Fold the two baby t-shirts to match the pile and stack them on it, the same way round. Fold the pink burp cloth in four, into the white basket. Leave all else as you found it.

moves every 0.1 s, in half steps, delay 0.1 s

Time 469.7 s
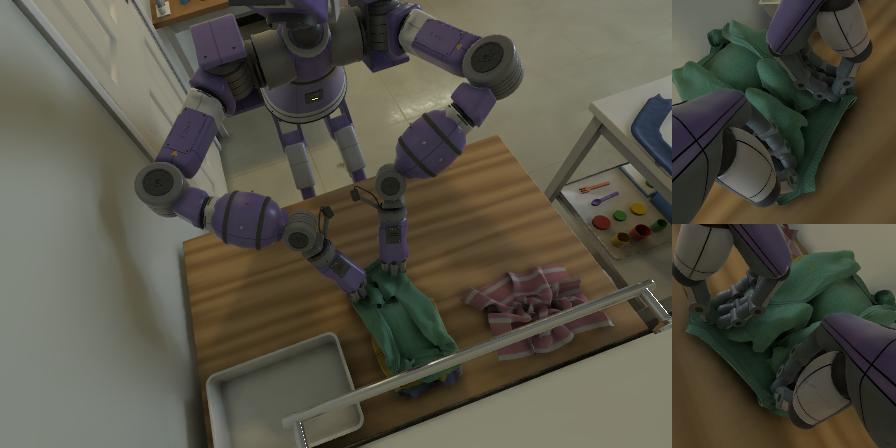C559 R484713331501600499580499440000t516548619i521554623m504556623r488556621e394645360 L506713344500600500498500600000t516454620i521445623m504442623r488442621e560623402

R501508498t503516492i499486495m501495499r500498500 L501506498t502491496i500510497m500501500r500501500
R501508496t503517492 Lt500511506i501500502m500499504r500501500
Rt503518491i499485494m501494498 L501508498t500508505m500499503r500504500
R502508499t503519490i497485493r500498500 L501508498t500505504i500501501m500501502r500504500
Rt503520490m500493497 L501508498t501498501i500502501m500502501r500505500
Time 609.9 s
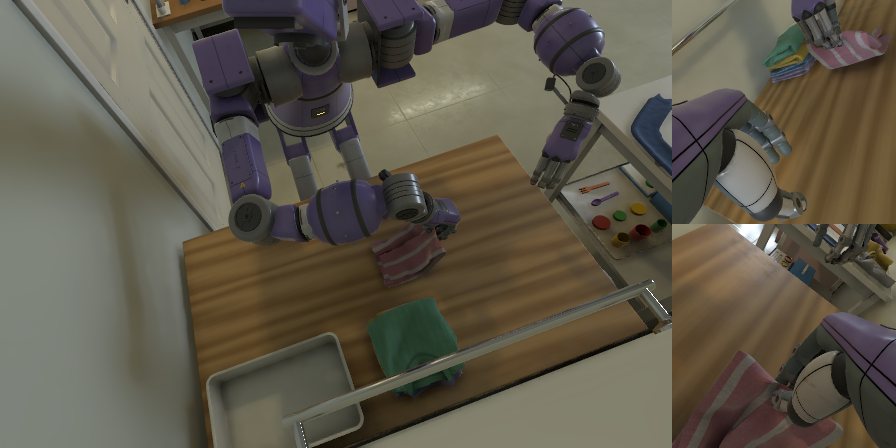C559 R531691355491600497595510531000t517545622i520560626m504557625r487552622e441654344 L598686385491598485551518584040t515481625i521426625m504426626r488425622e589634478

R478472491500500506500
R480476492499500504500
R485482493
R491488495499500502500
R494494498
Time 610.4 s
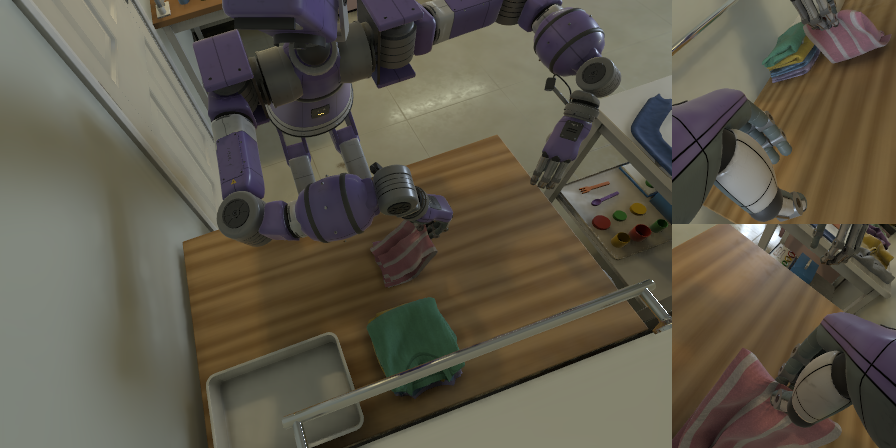C559 R526684352487599496594514531000t517545622i520560626m504557625r487552622e438649342 L598686385491598485551517584040t515481625i521426625m504426626r488425622e589634478

R498498499
hold
hold
hold
R496494499
R490486497499500502500
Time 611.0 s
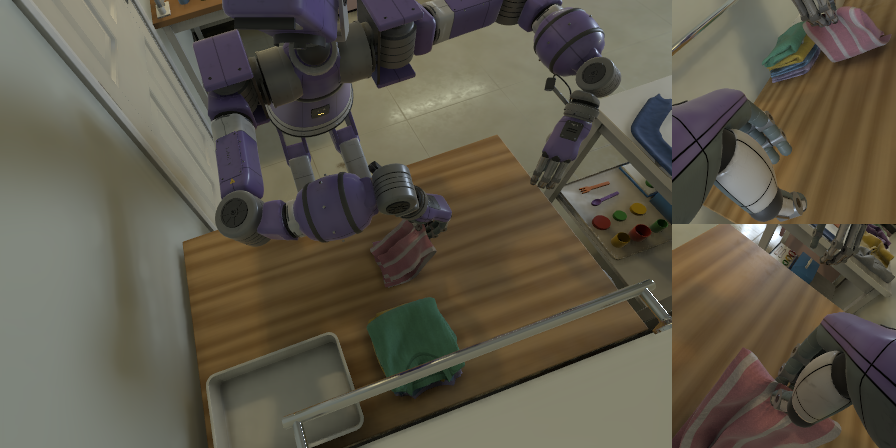C559 R525683352486599496594514531000t517545622i520560626m504557625r487552622e438648342 L598686385491598485551517584040t515481625i521426625m504426626r488425622e589634478

R485478495
R481474494
R476468491499500502500
R472464489
R472462489499498504500
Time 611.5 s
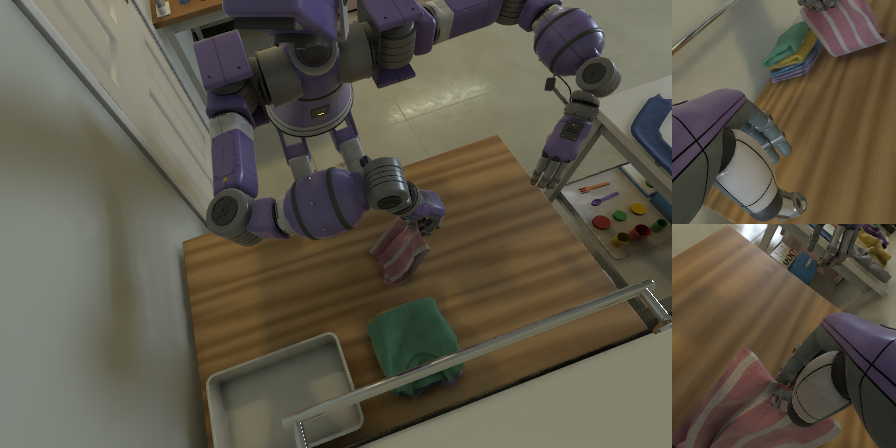C559 R520676350485599495594516531000t517545622i520560626m504557625r487552622e435645341 L598686385491598485551517584040t515481625i521426625m504426626r488425622e589634478

R470464489
R469462486499500504500
R468464488
R468464488
R467464486499500502500
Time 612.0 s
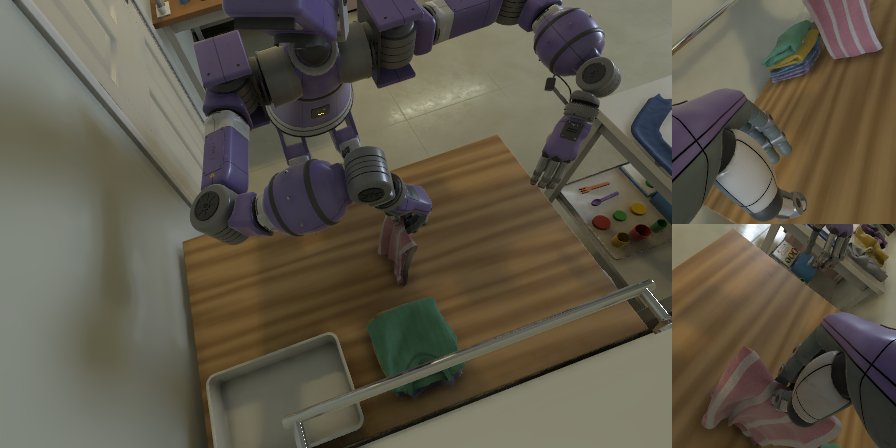C559 R511665347483598494593518531000t517545622i520560626m504557625r487552622e429639340 L598686385491598485551518584040t515481625i521426625m504426626r488425622e589634478

R465466485499500504500e475474499
R465468483499500504500
R465474483
R463480483501500504500
R459484483
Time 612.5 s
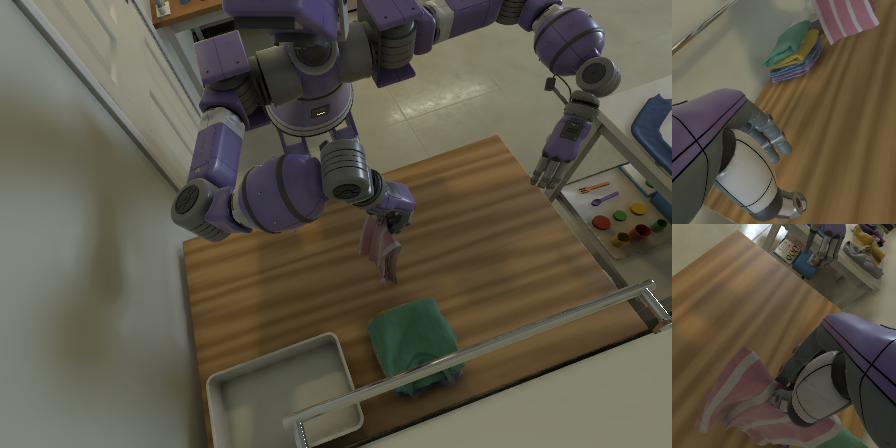C559 R501658342480598494593521531000t517545622i520560626m504557625r487552622e422635340 L598686385491598485551517584040t515481625i521426625m504426626r488425622e589634478

R462486482499500502500
R460486482499500502500
R458488481499500504500
R456490480
R457490483499500504500
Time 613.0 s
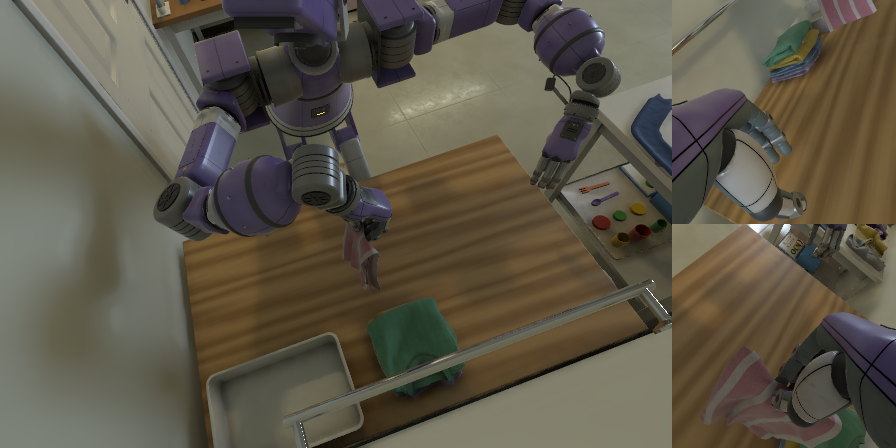C559 R491655338478597493592523531000t517545622i520560626m504557625r487552622e416634340 L598686385491598485551518584040t515481625i521426625m504426626r488425622e589634478

R455492482
R456492480499500504500
R458496481e469494507
R463496483499500502500
R471498487499500502500
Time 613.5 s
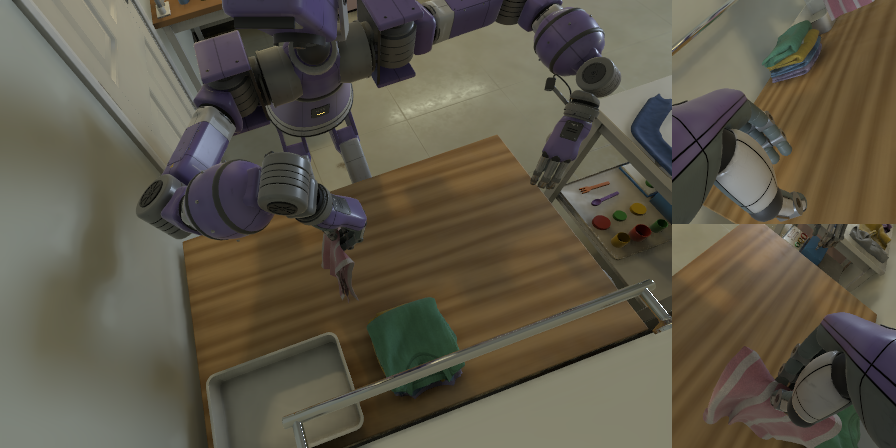C559 R480653333476597492592525531000t517545622i520560626m504557625r487552622e408633342 L598686385491598485551518584040t515481625i521426625m504426626r488425622e589634478

R480500492
R489500495
hold
R500500500
hold
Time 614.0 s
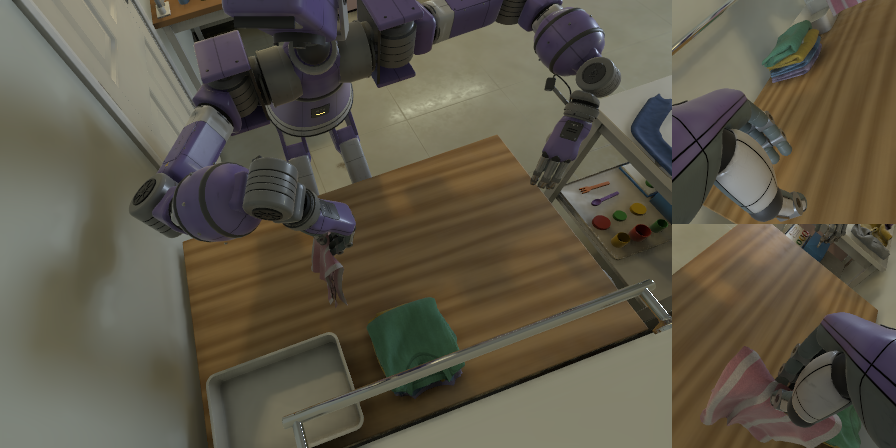C559 R476653331475597492592526531000t517545622i520560626m504557625r487552622e404633343 L598686385491598485551517584040t515481625i521426625m504426626r488425622e589634478

hold
hold
hold
hold
hold
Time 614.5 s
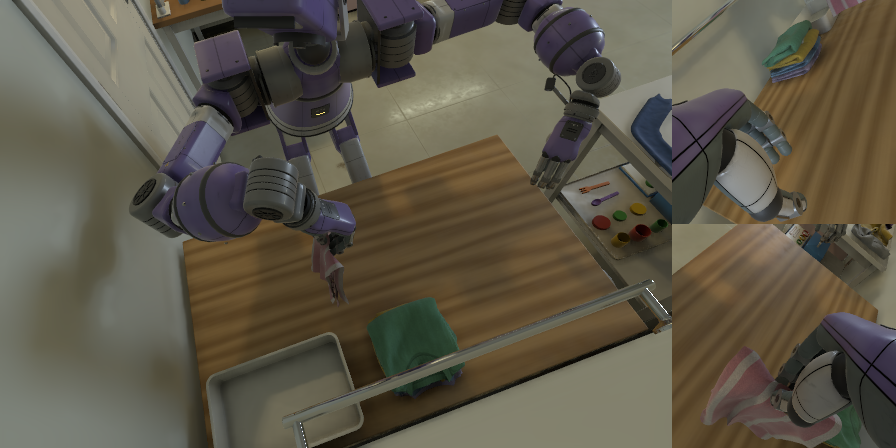C559 R476653331475597492592526531000t517545622i520560626m504557625r487552622e404633343 L598686385491598485551517584040t515481625i521426625m504426626r488425622e589634478

hold
hold
hold
hold
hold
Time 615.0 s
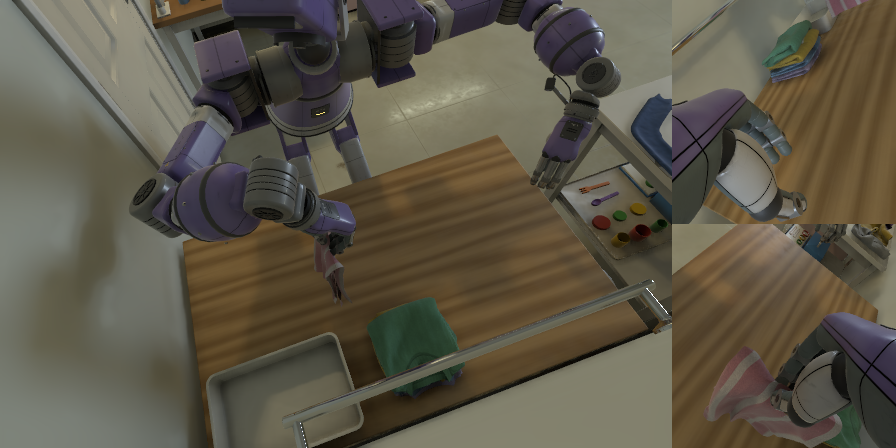C559 R476653331475597492592526531000t517545622i520560626m504557625r487552622e404633343 L598686385491598485551517584040t515481625i521426625m504426626r488425622e589634478

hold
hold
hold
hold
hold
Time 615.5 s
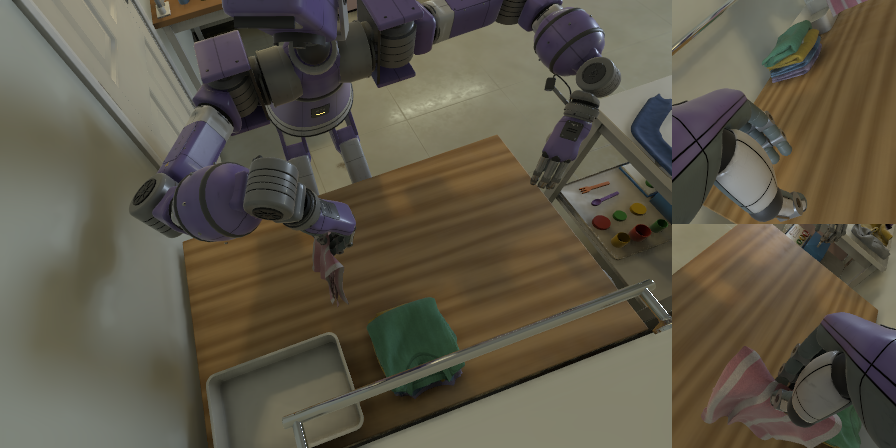C559 R476653331475597492591526531000t517545622i520560626m504557625r487552622e404633343 L598686385491598485551517584040t515481625i521426625m504426626r488425622e589634478

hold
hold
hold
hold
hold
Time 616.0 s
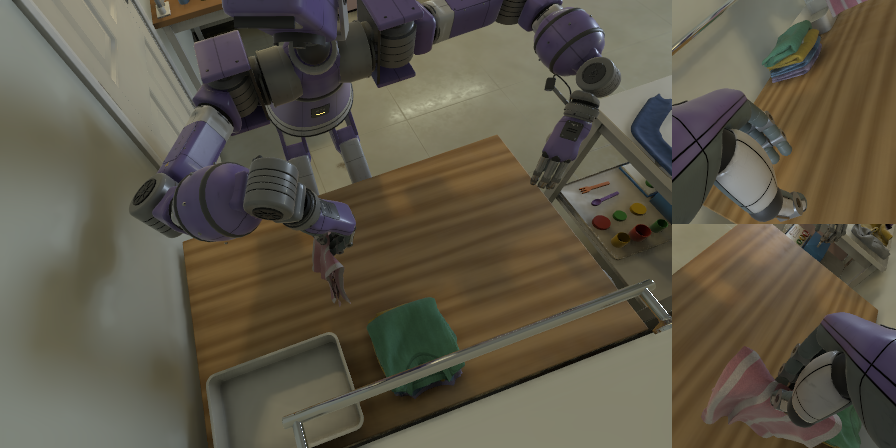C559 R476653331475597492592526531000t517545622i520560626m504557625r487552622e404633343 L598686385491598485551517584040t515481625i521426625m504426626r488425622e589634478

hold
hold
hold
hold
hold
